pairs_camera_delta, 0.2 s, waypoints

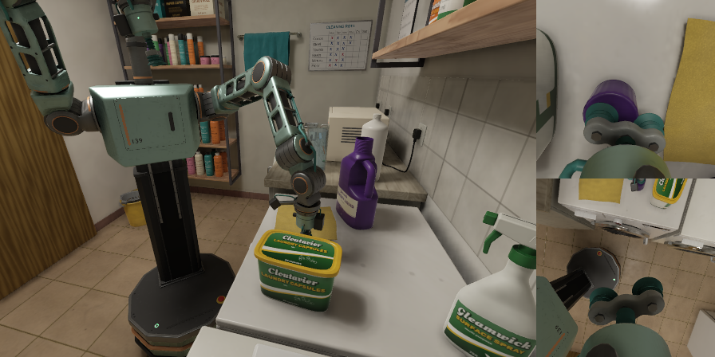R -242 -251 528, 21 89 41, 22 37 -90, 40. L 102 181 675, 1 92 40, 38 -37 85, 0. Camera 466, -1 -92 -40

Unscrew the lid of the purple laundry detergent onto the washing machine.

R: position x=+1 y=+0 z=+0 | L: position x=+1 y=+2 z=+2 rotation rx=+0.6 ry=+0.0 rz=-0.2 grip=+40
